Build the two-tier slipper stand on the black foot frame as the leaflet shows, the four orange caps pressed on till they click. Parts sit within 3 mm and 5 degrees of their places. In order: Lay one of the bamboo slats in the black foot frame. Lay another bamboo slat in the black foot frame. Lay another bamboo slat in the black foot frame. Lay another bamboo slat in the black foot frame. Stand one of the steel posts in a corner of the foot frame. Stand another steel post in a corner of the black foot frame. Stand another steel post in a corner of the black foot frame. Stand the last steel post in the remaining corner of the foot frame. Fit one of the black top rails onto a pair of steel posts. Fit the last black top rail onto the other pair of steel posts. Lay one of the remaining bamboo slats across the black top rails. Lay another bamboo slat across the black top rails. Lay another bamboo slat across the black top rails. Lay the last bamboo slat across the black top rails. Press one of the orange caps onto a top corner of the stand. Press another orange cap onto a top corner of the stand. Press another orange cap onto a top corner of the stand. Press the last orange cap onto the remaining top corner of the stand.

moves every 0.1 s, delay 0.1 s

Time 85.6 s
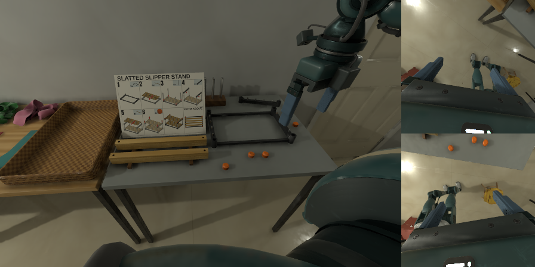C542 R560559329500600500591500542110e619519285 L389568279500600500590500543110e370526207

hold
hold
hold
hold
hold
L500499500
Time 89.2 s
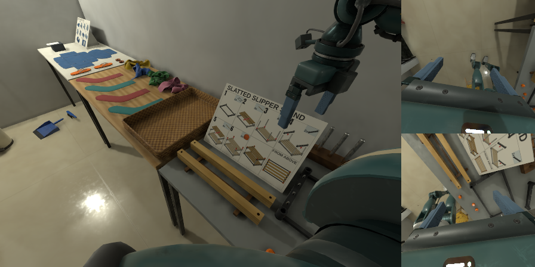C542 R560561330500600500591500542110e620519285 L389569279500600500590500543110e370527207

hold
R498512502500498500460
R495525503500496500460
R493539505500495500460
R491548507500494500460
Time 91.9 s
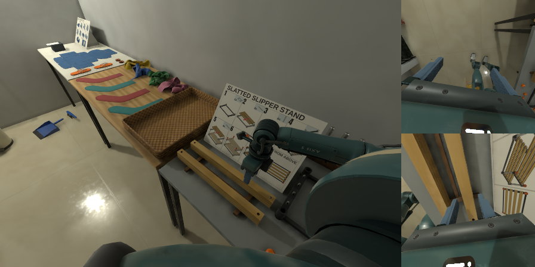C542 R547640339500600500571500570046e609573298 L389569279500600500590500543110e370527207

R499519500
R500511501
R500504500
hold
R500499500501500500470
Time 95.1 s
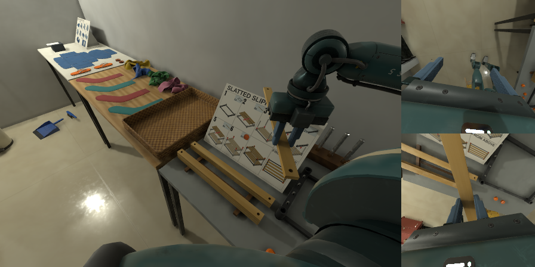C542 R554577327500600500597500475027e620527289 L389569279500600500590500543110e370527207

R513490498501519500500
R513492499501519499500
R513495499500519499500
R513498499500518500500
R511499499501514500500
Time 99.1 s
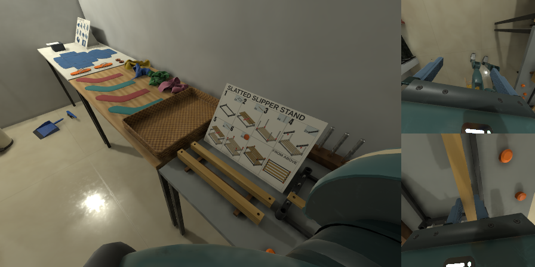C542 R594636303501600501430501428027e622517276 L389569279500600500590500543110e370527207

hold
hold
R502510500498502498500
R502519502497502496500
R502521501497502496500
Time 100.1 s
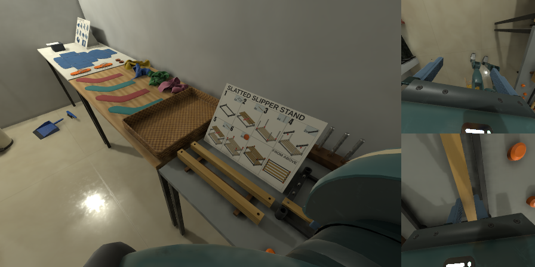C542 R594647304505600498429502429027e623527283 L389569279500600500590500543110e370527207

hold
hold
hold
R502501498499501500513
hold
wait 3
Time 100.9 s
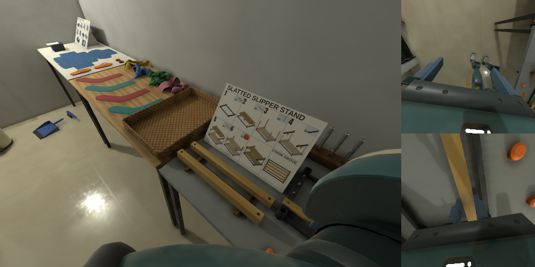C542 R594647304504600498429502429027e623527283 L389570279500600500590500543110e370527207

hold
hold
hold
R500495501
R500487501
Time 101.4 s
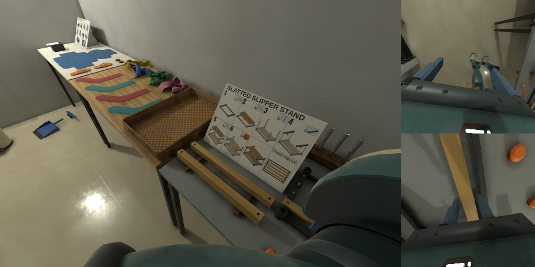C542 R594647303504600497429501430040e622526282 L389569279500600500590500543110e370527207

R497482503500500500506
R491483508
R482487516
R472488526
R463488533
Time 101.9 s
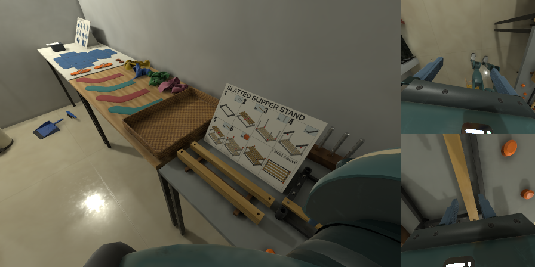C542 R589639308504600497428501430046e622525282 L389569279500600500590500543110e370527207

R458488536500500501500
R457490537
R456492538501500501500
R456494538501499501500
R456495537
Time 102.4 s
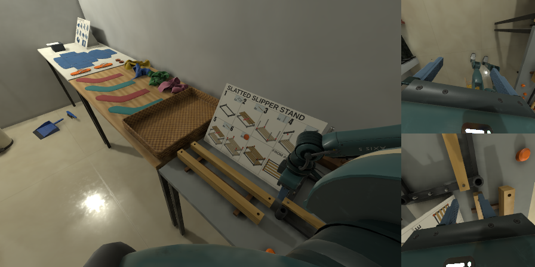C542 R565633329503600498428500430046e619542294 L389569279500600500590500543110e370527207

R455495537501499501500
R455495538e473531533
R455495538501500501500e468528533
R455495538501500501500
R455496536501500501500
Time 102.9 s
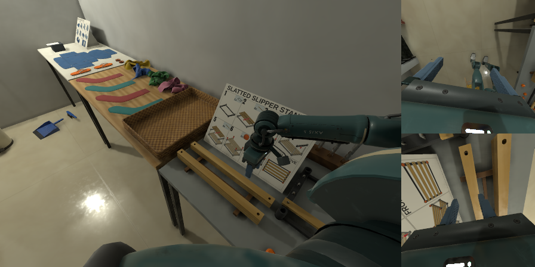C542 R541631348501600498429499430046e604560311 L389570279500600500590500543110e370527207

R455495537
R455494537
R455494538501500501500
R459495535
R465497530501501500500
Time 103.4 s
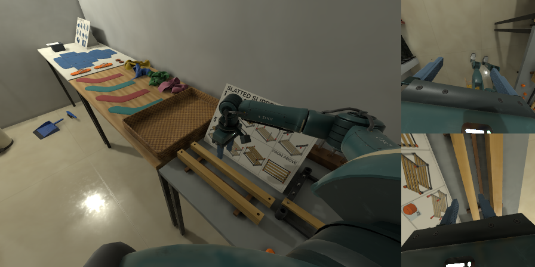C542 R520628366500600498429499430046e580567325 L389570279500600500590500543110e370527207

R475502522501501500500
R486507513
R495510505
R499510501
R500507500
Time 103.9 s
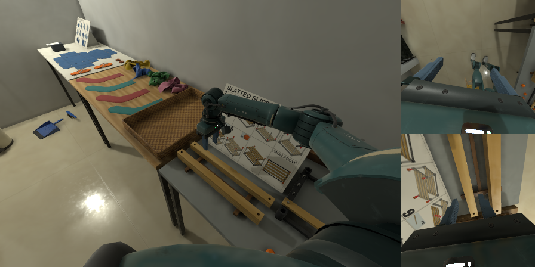C542 R511631373500600499428499431046e570569328 L389570279500600500590500543110e370527207

hold
hold
hold
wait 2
R499510500
R499520501
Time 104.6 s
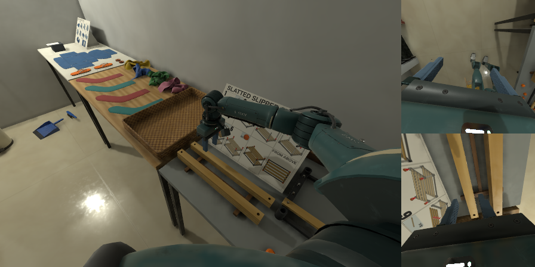C542 R511632374500600499428499431046e570570327 L389570279500600500590500543110e370527207

R499527501501499500500
R499527501
R499524500
R499519500
R500511500
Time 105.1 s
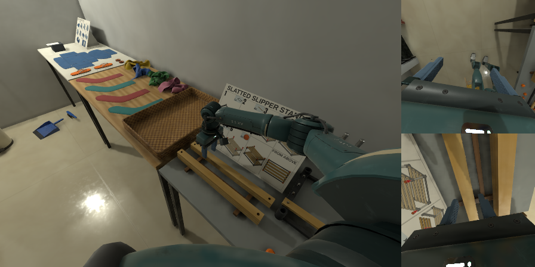C542 R510644374500600500429500430046e567575326 L389570279500600500590500543110e370527207

hold
hold
R500500500500500500470
hold
hold
hold
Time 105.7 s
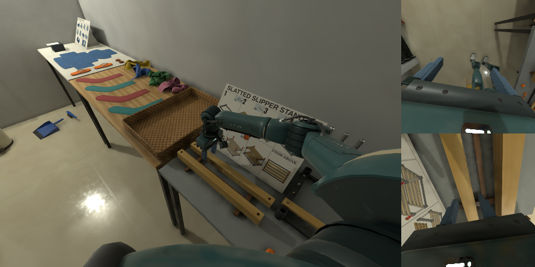C542 R511646374500600500429500430039e567575326 L389570279500600500590500543110e370527207

hold
hold
hold
hold
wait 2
R500489500
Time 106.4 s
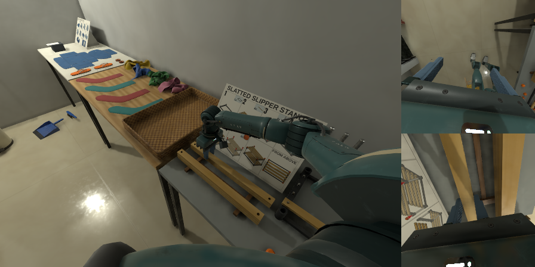C542 R511646374500600500429500430027e567575326 L389570279500600500590500543110e370527207

R502478499
R511472494
R523473486
R535477478
R543483471499499500500
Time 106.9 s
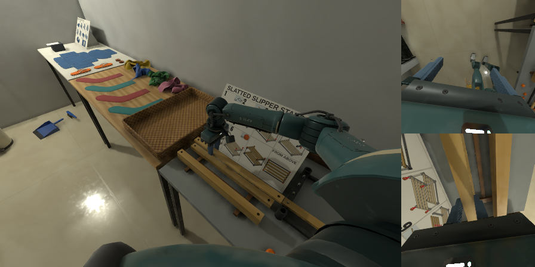C542 R521633367500600501429500430027e579569324 L389570279500600500590500543110e370527207

R547490468
R547494467
R547498466
R546500466
R546501466
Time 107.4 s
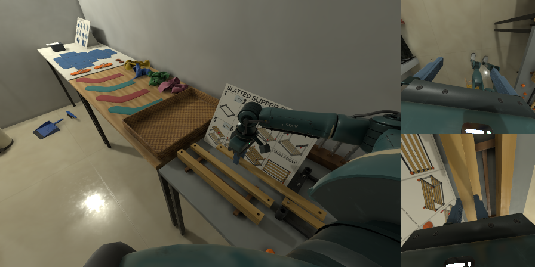C542 R543631352499600501429500429027e604560310 L389570279500600500590500543110e370527207

R547502466
R547502467
R547503467
R547503468
R547503468
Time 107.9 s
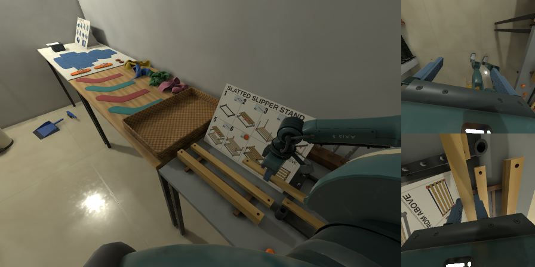C542 R567633335499600501429500429027e619541293 L389570279500600500590500543110e370527207

R547503469e511463470
R548503469e507466471
R548503470e504468473
R548503471e501471477
R542504475
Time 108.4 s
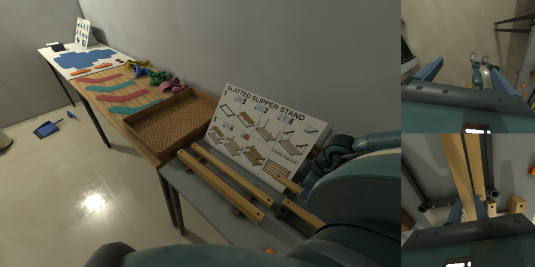C542 R592634319499600501430500429027e623523279 L389569279500600500590500543110e370527207

R534505480
R521509487
R511511493
R503510498
R501508500
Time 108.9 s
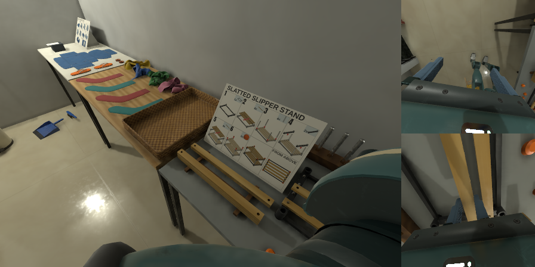C542 R602639313500600501430500429027e622520277 L389570279500600500590500543110e370527207

hold
hold
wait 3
R499506501
R499511501500501499500
R500513501
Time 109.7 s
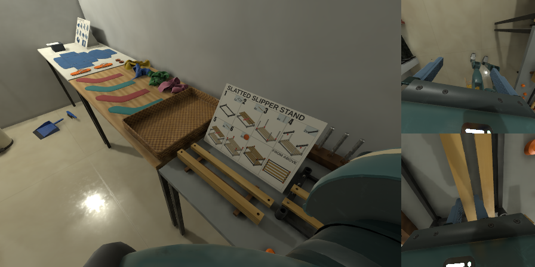C542 R602641313500600501430500429027e623523279 L389570279500600500590500543110e370527207

R501512500
R500511500
R500510500
hold
hold
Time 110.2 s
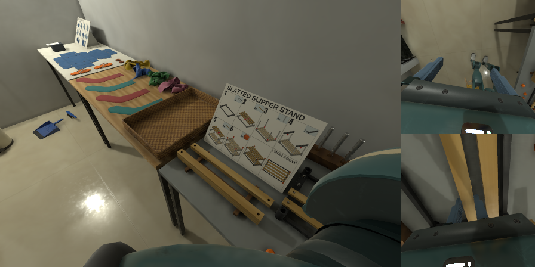C542 R602647313501600501429501429027e623526282 L389570279500600500590500543110e370527207

R500500500
hold
hold
R500500500500500500513
hold
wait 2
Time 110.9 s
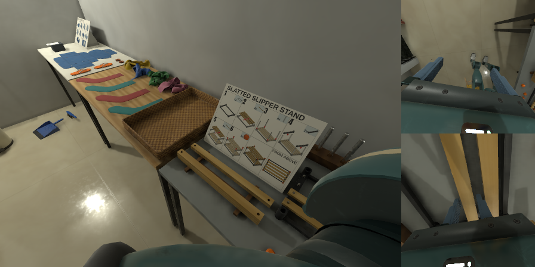C542 R602647313501600501429501429040e623526282 L389570279500600500590500543110e370527207

R500495500
R500487500
R497483502500500500506
R493485504500501500500
R483488509
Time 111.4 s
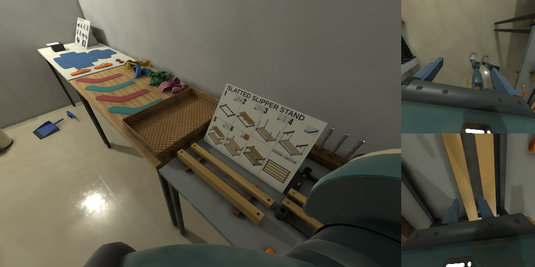C542 R600641314501600501429501430046e622523280 L389570279500600500590500543110e370527207

R472488515500501500500
R462488521
R457489524
R453490526
R453492527
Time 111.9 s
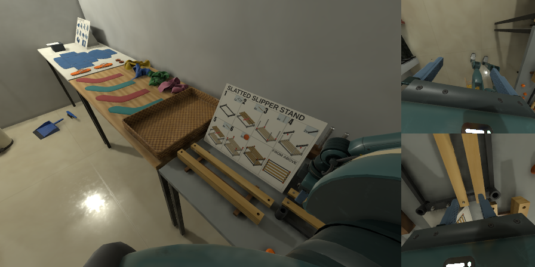C542 R579635326501600501428501430046e622530285 L389570279500600500590500543110e370527207

R453494528
R454496529
R454497529
R454497530499500500500
R455498530499501500500
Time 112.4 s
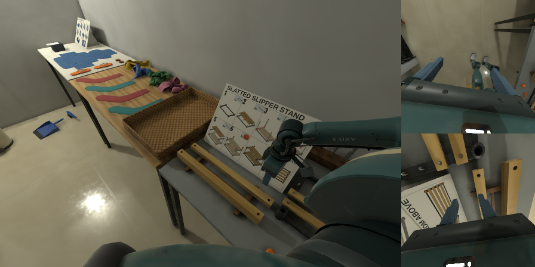C542 R558633339500600500428500431046e615549300 L389570279500600500590500543110e370527207

R455498531e470530532
R455498531
R455497532
R455498532
R456497532
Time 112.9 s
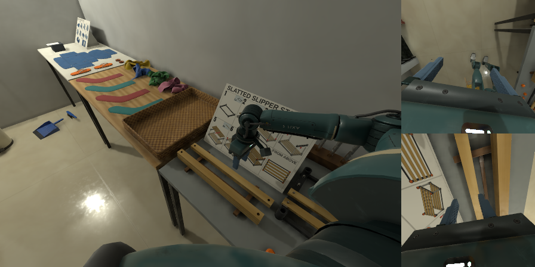C542 R532632357500600499427500431046e597564316 L389570279500600500590500543110e370527207

R456496532
R456496532501499500500
R459497529
R465498524501498500500
R476502516
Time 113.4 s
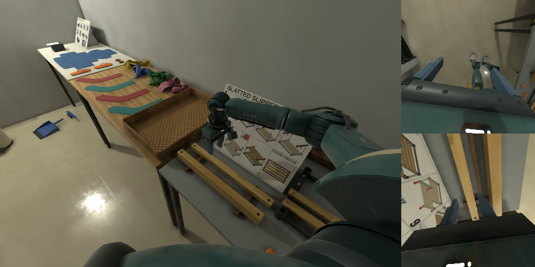C542 R513630371500600499428500430046e574569327 L389570279500600500590500543110e370527207

R488507509
R496510504
R499509501
R500506500
R500503500
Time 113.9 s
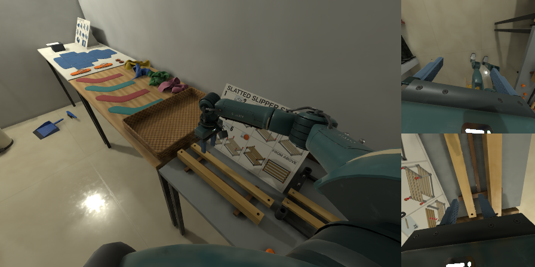C542 R509634373500600499429500430046e569570328 L389570279500600500590500543110e370527207

hold
hold
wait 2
R502510501
R503520502500500501500
R503526502
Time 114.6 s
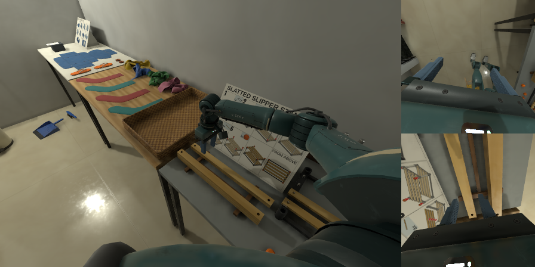C542 R510638373500600500429500430046e568572327 L389570279500600500590500543110e370527207

R502526502
R501523501
R501519500
R500511500
hold
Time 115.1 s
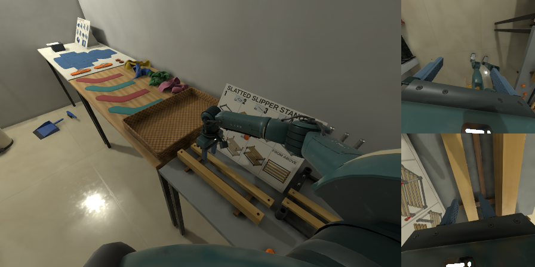C542 R511648374500600499429499430046e566575326 L389570279500600500590500543110e370527207

hold
R500499500500500500470
hold
hold
R500500500
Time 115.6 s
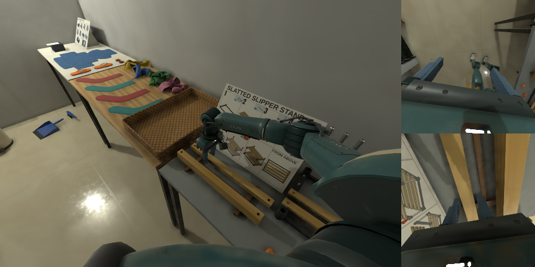C542 R511648374500600500429499430029e566575326 L389570279500600500590500543110e370527207

hold
hold
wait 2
R500489500
R502476499
R510465494
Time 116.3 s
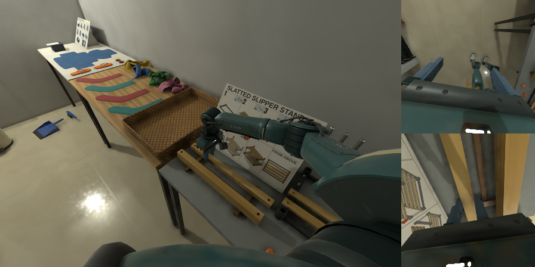C542 R511644374499600500429499430027e568574326 L389570279500600500590500543110e370527207

R521463487
R533467478
R540475472
R545483467
R546487466
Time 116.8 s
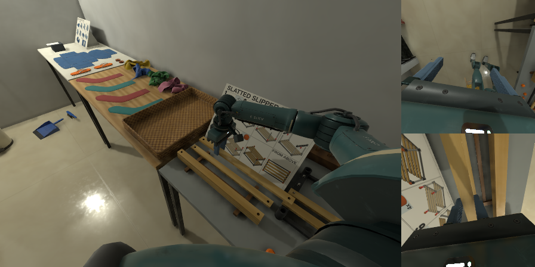C542 R525630364499600501429500430027e590565320 L389570279500600500590500543110e370527207

R547491465
R547493465
R547495465499499500500
R547496465
R547498465
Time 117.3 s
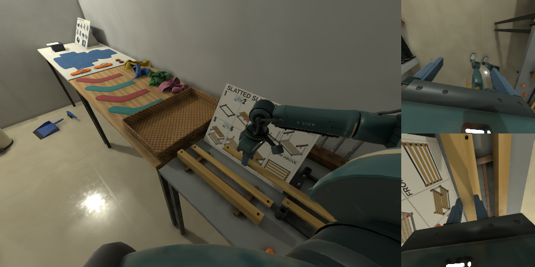C542 R549626347499600501429500429027e612551303 L389570279500600500590500543110e370527207

R547499465
R547500466
R547501467e516460462
R548502468
R548503470
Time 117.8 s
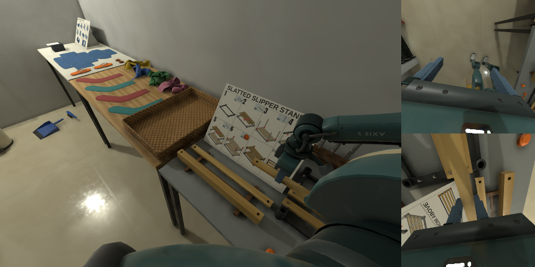C542 R574626329499600501430500429027e623530283 L389570279500600500590500543110e370527207

R550505472
R552507476
R553510483
R552513492
R542516506
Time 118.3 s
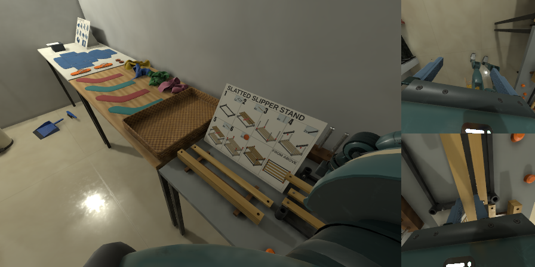C542 R600630317499600500430500429027e623518272 L389570279500600500590500543110e370527207

R531518516
R516519515
R506516508
R501512503
R500508501
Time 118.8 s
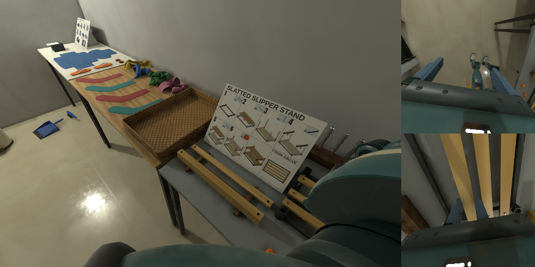C542 R611638322499600500430499429027e623524278 L389570279500600500590500543110e370527207

hold
hold
R500500500
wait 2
R500505500500500499500
R499510499501500499500
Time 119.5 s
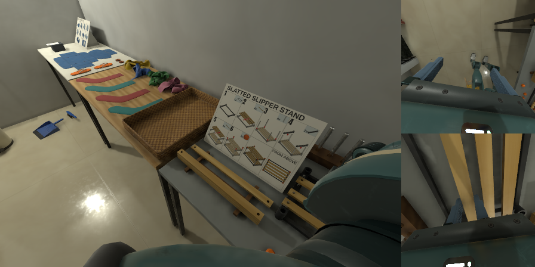C542 R611640322499600500430500429027e623525279 L389570279500600500590500543110e370527207

R499512499
R500511500
R500510501500500499500
R500509500
R500505500
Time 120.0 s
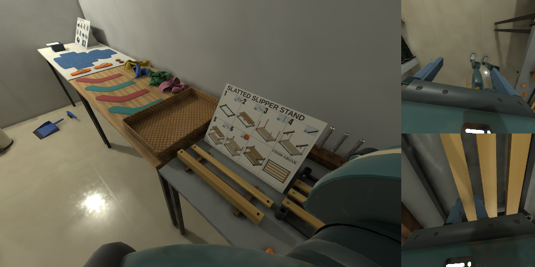C542 R611646322501600501430501429027e623528282 L389570279500600500590500543110e370527207

hold
R500500500
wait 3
R500500500500500500513
hold
hold
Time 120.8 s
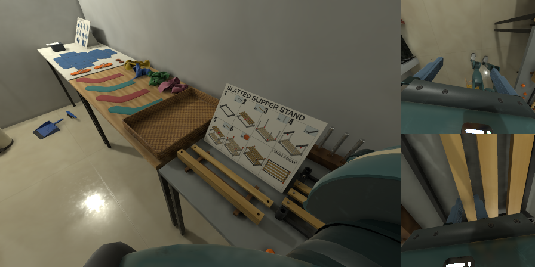C542 R611647322501600501430501429036e623528282 L389570279500600500590500543110e370527207

hold
R500495500
R500487500e502494490
R497482501500501500506
R491483501500502500500
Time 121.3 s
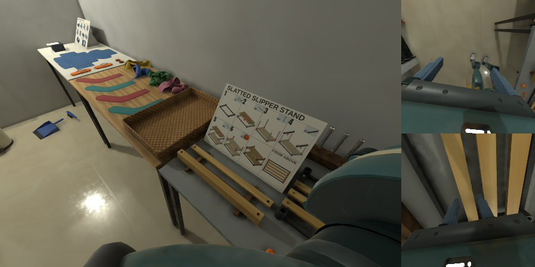C542 R611643322501600501430501429044e623526279 L389570279500600500590500543110e370527207

R480484502500502500500
R467483504500502501500
R456482506
R449483509
R446486511499500500500
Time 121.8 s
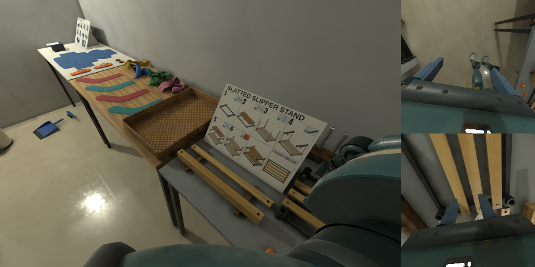C542 R596634324500600501428501431046e623526279 L389570279500600500590500543110e370527207

R446489514
R447492517
R447495520500499500500
R448498522
R449501525
